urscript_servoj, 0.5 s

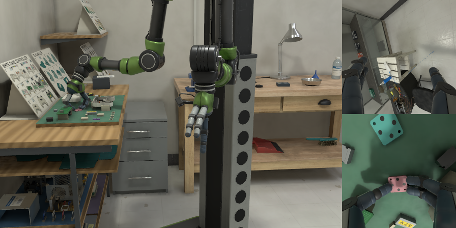R joints 48 2 90 37 -75 113, 415 -494 20, 0 0 -100, -96 -27 0, 26, tips 0 -21 129, 12 22 131, -12 21 131. L joints 43 -13 123 -1 -114 -1, 346 470 131, 43 40 -81, -60 -54 -59, 126, tips 0 75 145, 12 -74 147, -12 -74 147. Torso joints 751. Base. Camera 905 1298 474, -48 -84 -26, -87 50 -1
servoj([0.8321, 0.0369, 1.5694, 0.6382, -1.3052, 1.9638]) # right
rq_move(203) # right
set_thumb([0.000, -0.021, 0.129]) # right
set_index([0.012, 0.022, 0.131]) # right
set_middle([-0.012, 0.021, 0.131]) # right
servoj([0.7525, -0.2200, 2.1475, -0.0113, -1.9946, -0.0197]) # left
rq_move(0) # left
set_thumb([0.000, 0.075, 0.145]) # left
set_index([0.012, -0.074, 0.147]) # left
set_middle([-0.012, -0.074, 0.147]) # left
set_torso([0.751])
set_base([0.000, 0.000, 0.0000])

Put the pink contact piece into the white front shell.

servoj([0.8466, 0.0131, 1.6921, 0.6045, -1.3485, 2.0793]) # right
rq_move(234) # right
set_thumb([0.000, -0.019, 0.128]) # right
set_index([0.012, 0.019, 0.130]) # right
set_middle([-0.012, 0.019, 0.130]) # right
servoj([0.7540, -0.2205, 2.1485, -0.0109, -1.9947, -0.0212]) # left
set_base([0.000, 0.000, -0.0001])
